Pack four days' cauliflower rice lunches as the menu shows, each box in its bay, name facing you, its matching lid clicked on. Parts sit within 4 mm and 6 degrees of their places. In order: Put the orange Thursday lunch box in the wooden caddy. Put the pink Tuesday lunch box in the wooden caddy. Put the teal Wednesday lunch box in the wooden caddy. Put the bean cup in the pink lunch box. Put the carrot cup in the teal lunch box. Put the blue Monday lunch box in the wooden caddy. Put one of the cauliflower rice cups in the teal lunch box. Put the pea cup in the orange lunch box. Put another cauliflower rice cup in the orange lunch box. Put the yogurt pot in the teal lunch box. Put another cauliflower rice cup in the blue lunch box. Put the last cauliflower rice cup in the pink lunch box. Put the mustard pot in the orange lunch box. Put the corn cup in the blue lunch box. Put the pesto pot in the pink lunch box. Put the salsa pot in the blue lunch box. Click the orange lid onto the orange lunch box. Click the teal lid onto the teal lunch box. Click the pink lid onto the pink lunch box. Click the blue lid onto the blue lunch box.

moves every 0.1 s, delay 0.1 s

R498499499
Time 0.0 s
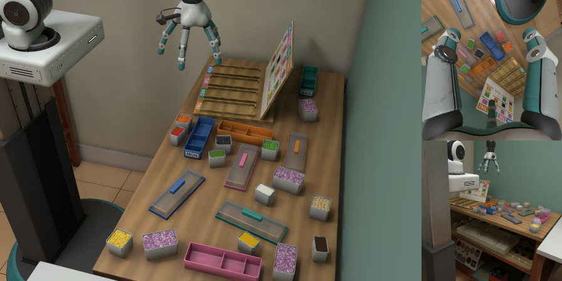C540 R488650530500600500530500596158t500410647i585472647m553573647r447573647l415472647e400536535

R498501499
R498507499e500508500
R499515499e500517500
R499522499e501522500
R499525499e502522500
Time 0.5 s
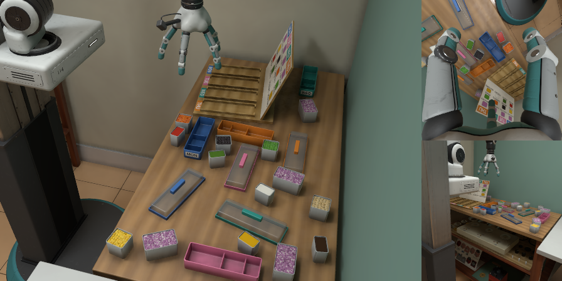C540 R488656530500600500530500596158t500410647i585472647m553573647r447573647l415472647e400542535

R498524499e501521500
R498521499e500521500
R498519499e499521500
R498519499e499521500
R499519499e500521500
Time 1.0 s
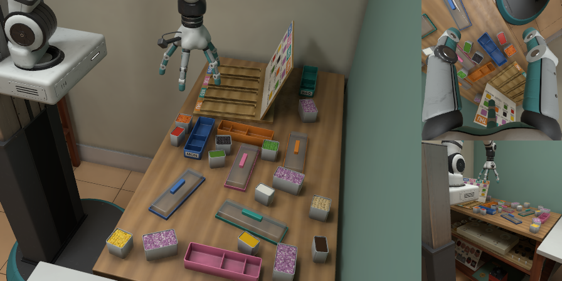C540 R488669530500600500530500596158t500410647i585472647m553573647r447573647l415472647e401554535

R499518499e499521500
R498513499e497520500
R498506499
hold
hold
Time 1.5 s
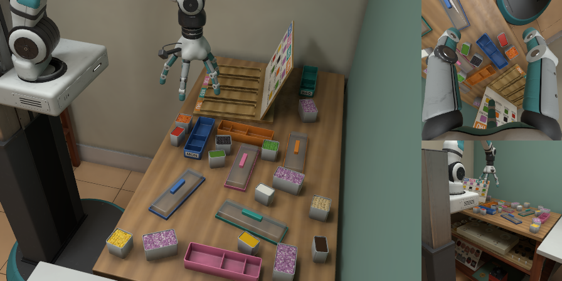C540 R488674530500600500530500596158t500410647i585472647m553573647r447573647l415472647e400561535

hold
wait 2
Ri504499498l496499498
Ri512496494l488496494
Ri513496493l487496493
Ri517494490l483494490
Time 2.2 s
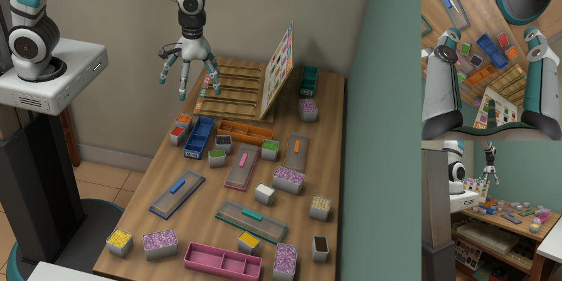C540 R488675530500600500530500596158t500410647i592470644m553573647r447573647l408470644e400561535

Ri513496491l487496491
Ri512496491l488496491
Ri509497492l491497492
hold
Rt500501500m499499500r501499500
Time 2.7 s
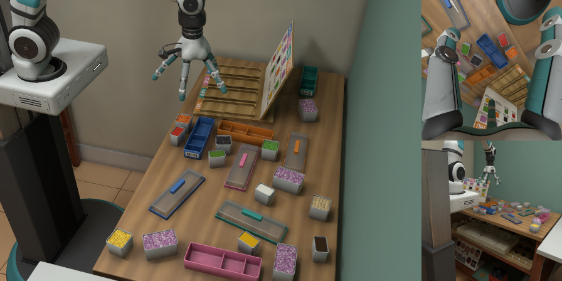C540 R488675530500600500530500596158t500410647i610464631m553573647r447573647l390464631e400561535

R500500500500504500500t500505500m497496500r503496500
R503503500500509500500t500508500m495494500r505494500
R507507501500516500500t500510500m494492500r506492500
R510511501500524499500t500510500m494492500r506492500
R514514502500531499500t500508500m494491500r506491500
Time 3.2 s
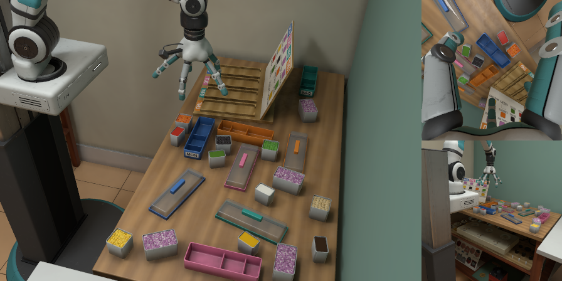C540 R491677531499600500547500588144t500420647i613463629m547565647r453565647l387463629e404563535

R515515503501535500500t500506500m494491500r506491500
R516516503501536500500t500505500m494491500r506491500
R516516503500537499500t500506500m494491500r506491500
R516516503500537499500t500507500m494491500r506491500
R516516504500537500500t500508500m493491500r507491500
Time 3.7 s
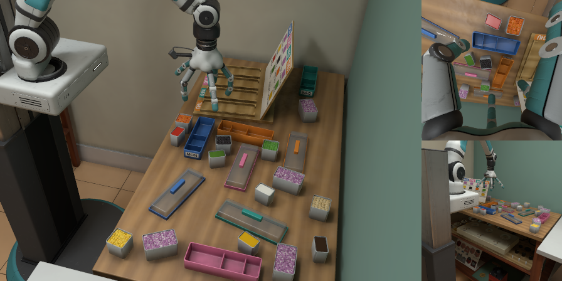C540 R500686532500600500591500541116t500430647i613463629m538552647r462552647l387463629e416568535

R517516504500536500500t500508500m493491500r507491500
R517516504500536499500t500508500m494492500r506492500
R516516504500537499500t500508500m497496500r503496500
R516517504500537499500t500508500m498497500r502497500
R517517505500536499500t500504500
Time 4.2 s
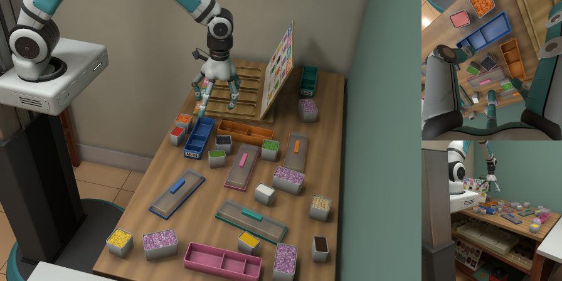C540 R510695535500600500596500473090t500443647i613463629m530541647r470541647l387463629e427575536

R517516505501536499500t500505500
R516516504501537500500t500501500
R516517504500537500500t500506499i499501502m496495499r504495499l501501502
R516517504500536499500t500501500i501500500m500500499r500500499l499500500
R517517505500536499500t500503500
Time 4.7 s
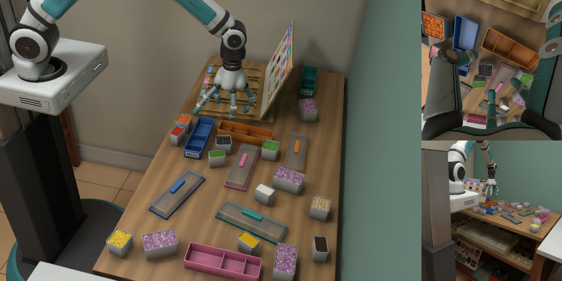C540 R520705538500600500557500418081t500449647i613463629m528538647r472538647l387463629e437584537

R516517505500536499500t500501500m502502500r498502500
R516518505500536500500
R515518504500534499500
R514518503500531499500
R511515503501525499500
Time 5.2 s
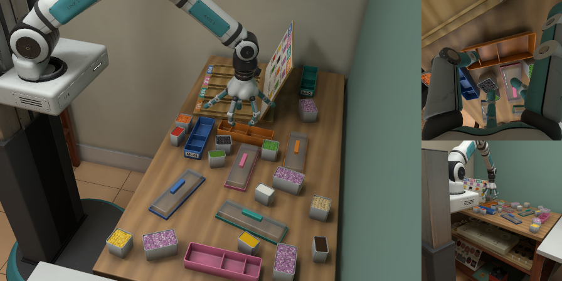C540 R530717541500600500489500401083t500451647i612464630m529540646r471540646l388464630e446595539

R508512502501519500500
R505509501500513500500
R502507500500507499500
R500503500500503499500
R499500499
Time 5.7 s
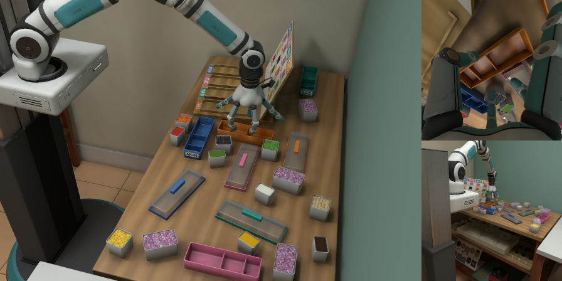C540 R533722542500600500468500405083t500451647i612464630m529540646r471540646l388464630e449600539

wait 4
R498498499
hold
R498498499
hold
hold
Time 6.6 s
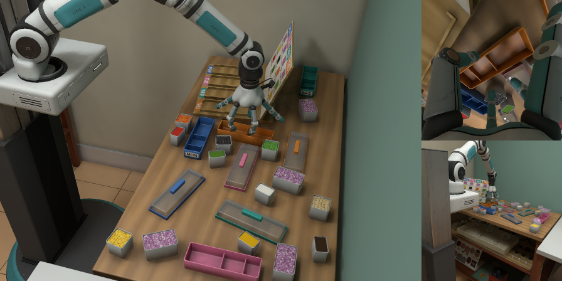C540 R532722541500600500468500405083t500451647i612464630m529540646r471540646l388464630e449599539

R498505500
R498512500
R499518500
R499519500
R499516499
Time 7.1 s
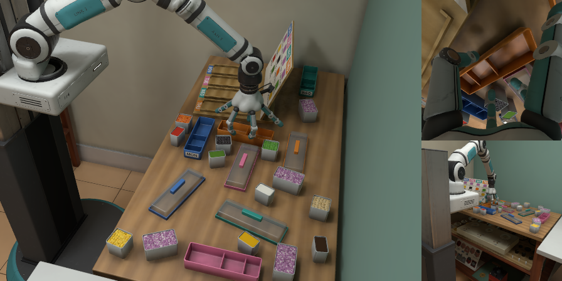C540 R533729542500600500468500405083t500451647i612464630m529540646r471540646l388464630e451604539

R498511499
R498505499
hold
hold
hold
Rt500503500m498498500r502498500
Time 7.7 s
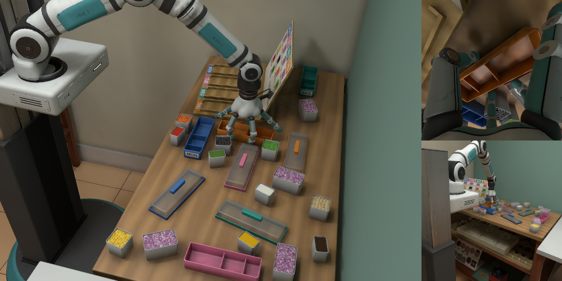C540 R532732542500600500468500405083t500451647i612464630m529540646r471540646l388464630e452605539

Rt500507500m496495500r504495500
Rt500510500m494492500r506492500
Rt500511500m493491500r507491500
Rt500503500i500500499m499498500r502498500l500500499
Rt500506498i498500501m497497499r503496499l502500501
Rt500511496i496501504m495493497r505493497l504501504
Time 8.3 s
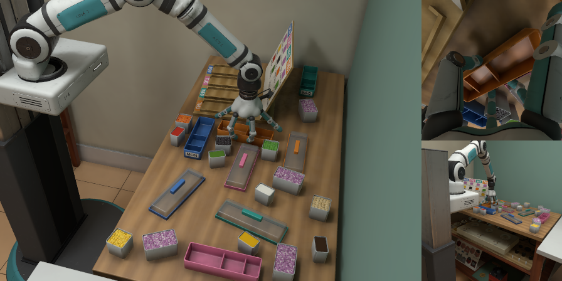C540 R532732542500600500468500405066t500460647i611464631m524533647r476533647l389464631e452605539

Rt500513495i495502505m494491496r506490496l505502505
Rt500515495i495502504m493488496r507488496l505502504
Ri494502505l506502505
Rm494489497l504501503
Ri496501503l503501502
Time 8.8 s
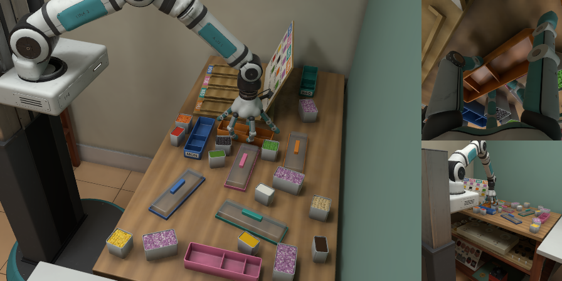C540 R532732542500600500468500405062t500461646i604466637m523532646r477532646l397467638e452605539

hold
R499495500
R499489500r506489497l504501503
R498478502500499500500i496501503l505501504
R495465507
R489460518499498500500m495489496l503501502
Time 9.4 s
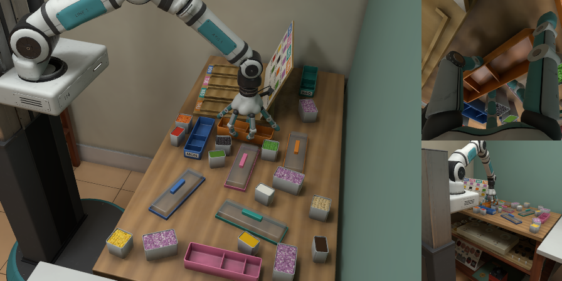C540 R532726542500600500469500405062t500461646i604466637m523532646r477532646l397467638e449600540

R480463532498496500500
R475473544497494500500
R475484551497493499500r505488496l504501503
R480496551497493500500
R488507548498493500500
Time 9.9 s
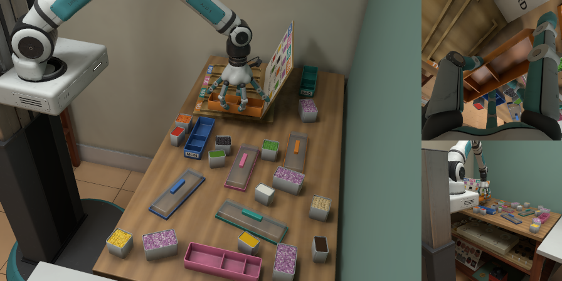C540 R522712564502600495478496403062t500461646i604466637m523532646r477532646l397467638e440589552

R494516539498495500500
R497520527499496500500
R498517515
R498513506500499499500m496488497l503501502
R498507502
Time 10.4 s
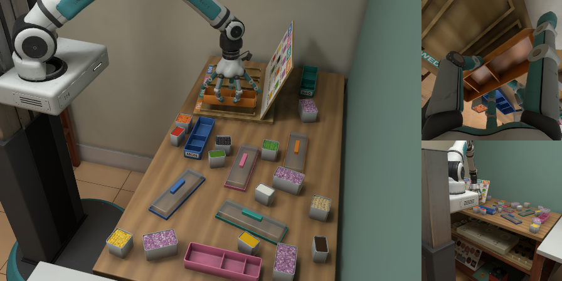C540 R519721580502600493485493401062t500461646i604466637m523532646r477532646l397467638e442594559

R499502500
hold
hold
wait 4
R498500499501500500500r504488496
R497502499
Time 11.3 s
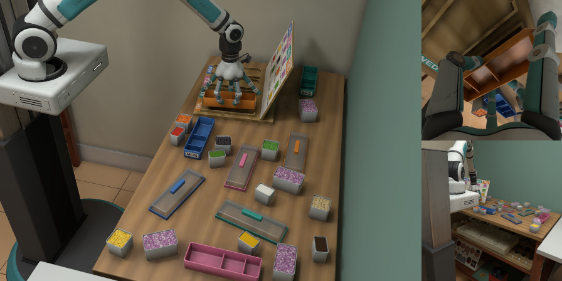C540 R519722580503600493485493401062t500461646i604466637m523532646r477532646l398467638e442595559

R497503499501501500500
R497504499
R498504500
R497503502
R496501503501500500500
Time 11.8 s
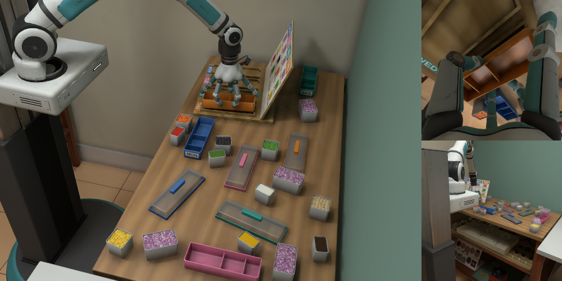C540 R519725580502600494484494401062t500461646i604466637m523532646r477532646l398467638e443596560

R496501501502500500500
R498502499503500500500
R499504498504500501500
R500504497504500501500m496488496r503487496
R500504497503500501500
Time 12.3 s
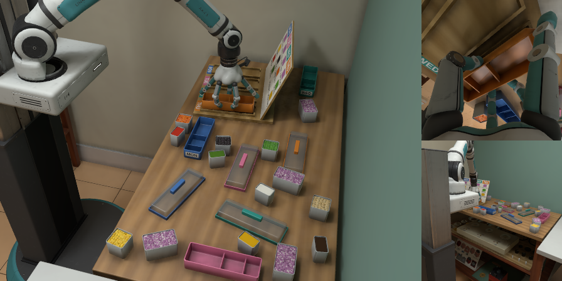C540 R518727580501600499484499401062t500461646i604466637m523532646r477532646l398467638e444597558

R500503498503500501500
R500501499502500501500
hold
R499500499
hold
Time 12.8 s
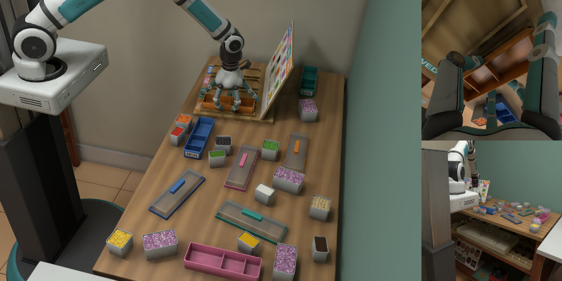C540 R519728580500600502485502401062t500461646i604466637m523532646r477532646l398467638e445598557

Rt500512496m497491497r503490497
Rt500505499i499500501m499496499r501496499l501500500
Rt500499500i501500500m500501500r500501500l499500500
hold
Rt500499500i499500500m501501500r499501500
Ri501500499l499500499
Rt500498500i503499498m502502500r498502500l497499498
Rt500493499m504505500r496505500l499499499
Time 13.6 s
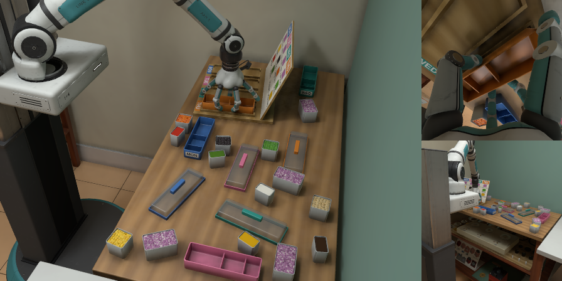C540 R519728580500600502485502401067t500458647i606466635m524534646r476534646l396467637e445598557

Rt500491499i504499497m505506500r495506500l495498496
Rt500494500i504499497l494498495
Ri504499496l494498494
Rl496499496
Ri504499496l497499497
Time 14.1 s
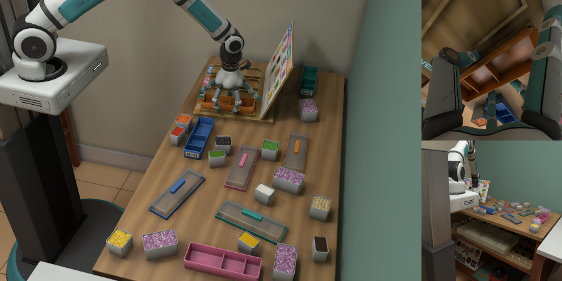C540 R519728580500600502484502401082t500450647i609465633m529540646r471540646l391465633e445598557

Ri503499498l498499498
R498498499
R498493499i503499497l496499496
R499486498
R499476492
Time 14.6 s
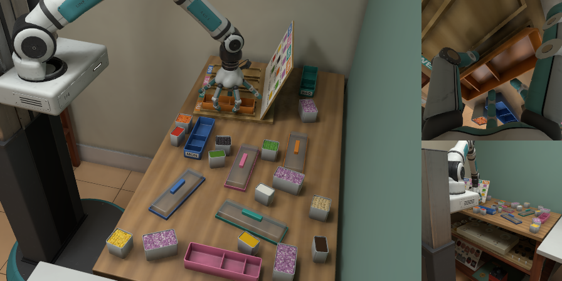C540 R519726580500600502485502401082t500450647i612464630m529540646r471540646l391465632e444596557

R498470482l497499498
R497471465500501500500
R496476449l497499497
R496482440500501500500
R496487438499501499500
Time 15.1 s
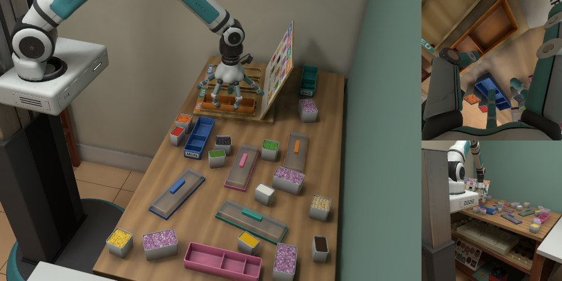C540 R518713559500600502483502401082t500450647i612464629m529540646r471540646l388464630e438586546

R496492437499501499500
R496494437499501500500
R496496436499501500500
R496497436499501499500
R496499436
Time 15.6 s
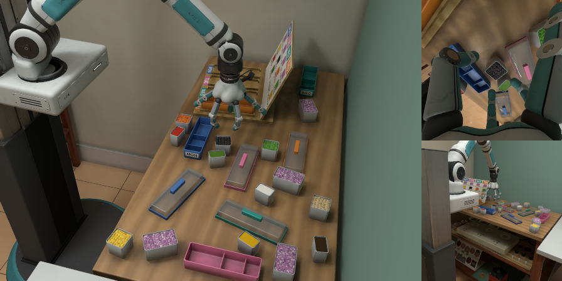C540 R516710525502600501482502402082t500450647i612464629m529540646r471540646l387464629e436583531

R495500437499501500500
R495501437499502500500
R496500437
R496498436499501499500
R496497436499501499500
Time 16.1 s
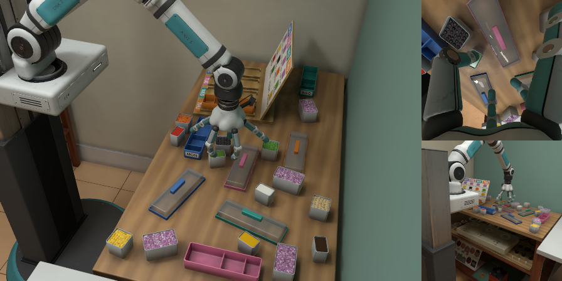C540 R514710490502600501479501402082t500450647i612464629m529540646r471540646l387464629e436586516

R496496437499501499500
R496497437499501499500
R496497437499501499500
R496499436499501499500
R496501437499501499500
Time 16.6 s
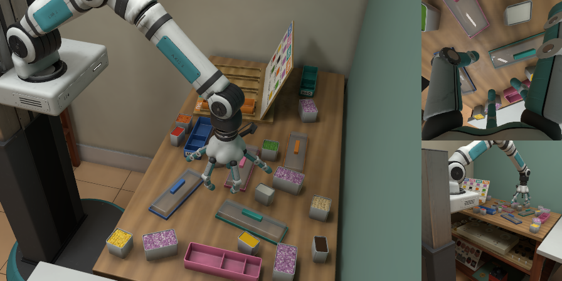C540 R513709456504600500478501403082t500450647i612464629m529540646r471540646l387464629e435594500

R496503437
R496505438499502499500
R496508439
R496512444
R497515451
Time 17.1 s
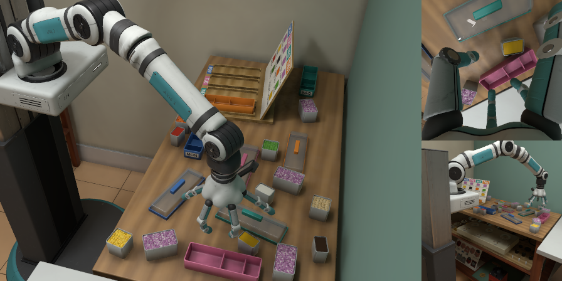C540 R511714422504600500476501403082t500450647i612464629m529540646r471540646l387464629e436613484

R498517464499501499500
R498517476
R499514487
R499511495
hold
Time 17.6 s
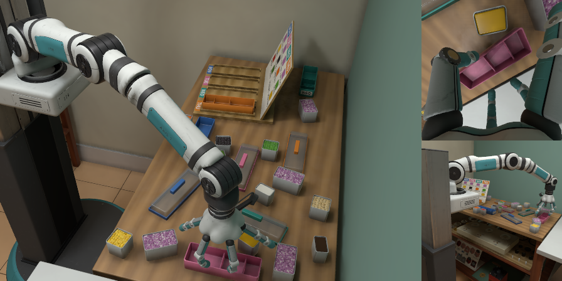C540 R511722410505600499475501403082t500450647i612464629m529540646r471540646l387464629e436629477

R499500500
R499499501
hold
hold
hold
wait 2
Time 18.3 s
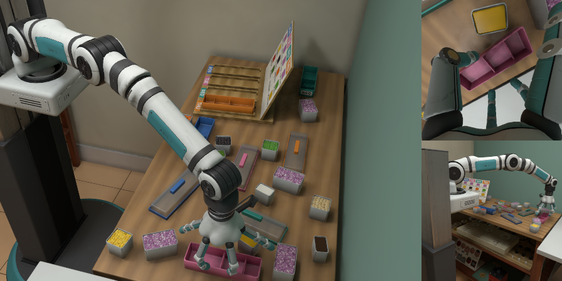C540 R511723410505600499475500403082t500450647i612464629m529540646r471540646l387464629e436629477

R500499502
hold
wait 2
R499504502
R499510503
R500516503
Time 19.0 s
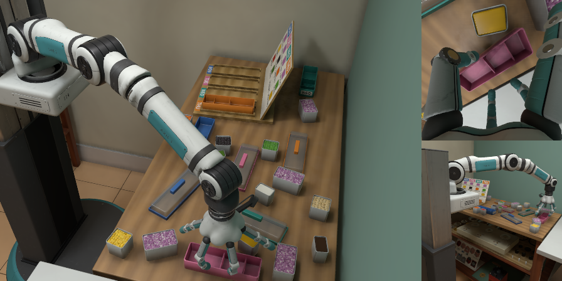C540 R511724410505600499475500403082t500450647i612464629m529540646r471540646l387464629e437630477

R500517502
R499514501
R499510501
hold
R499500501
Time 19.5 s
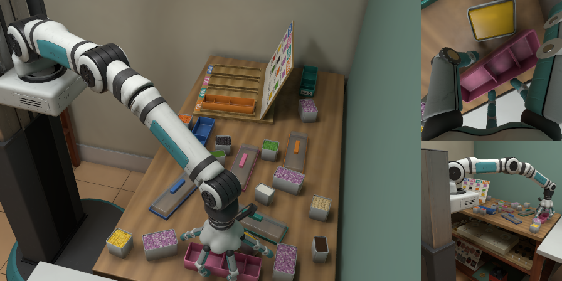C540 R511732411505600499475500403082t500450647i612464629m529540646r471540646l387464629e438634477

hold
hold
Rt500502500m500499500r501499500
Rt500505500m497496500r503496500
Rt500508500m495494500r505493500
Rt500510500m494492500r506491500
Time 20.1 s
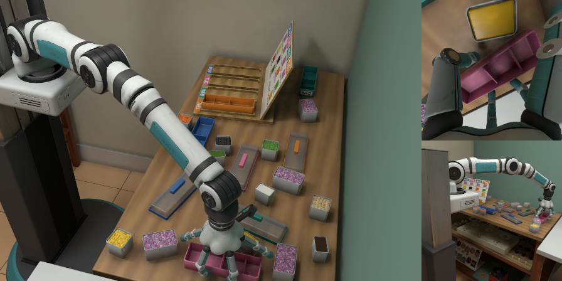C540 R511732411505600499475500403071t500456647i612464629m526536646r474535646l387464629e438634477

Rt500502500m500500501r500499500
Rt500504499i499500501m498497500r502497500l502500501
Rt500510497i495502505m495493498r505493498l505502505
Rt500516495i494502505m492488496r508489496l506502505
Ri494502505l506502505
Rt500515495i494502505r507489496l506502505
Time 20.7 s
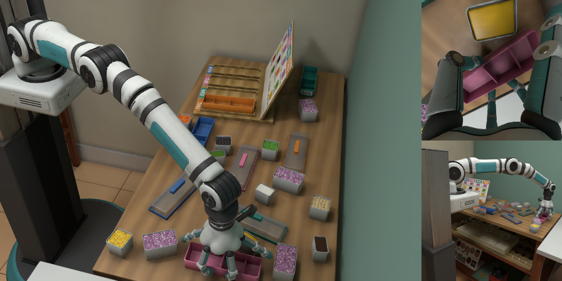C540 R511732411505600499475500403063t500461646i608465634m523532646r477532646l392465634e438634477

Ri494502505l506502505
Ri494502505l506502504
Ri495502504l506502504
R499498501i497501502l506502504
R499491501
